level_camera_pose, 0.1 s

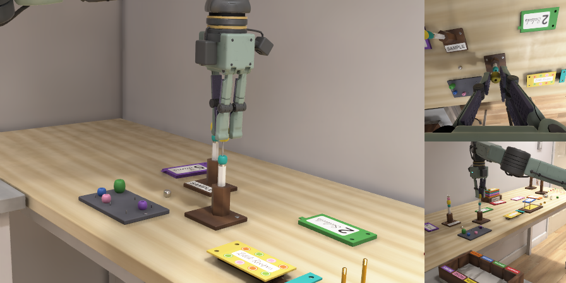R 23 187 918, 0 100 0, 53 0 -85, 18. Camera 343, 1 23 97, 100 -3 0
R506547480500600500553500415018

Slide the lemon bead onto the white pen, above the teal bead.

R506551480500600500553500415015
